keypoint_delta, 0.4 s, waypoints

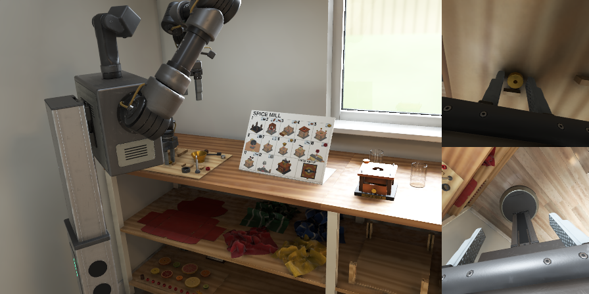R -122 287 1432, 0 100 0, 48 0 -88, 110. L -310 733 1955, 0 100 0, 54 0 84, 37. Base. Camera 755, -2 33 95, 100 6 0

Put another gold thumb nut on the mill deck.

R500500500 L499499500482501468522501530 B500500500
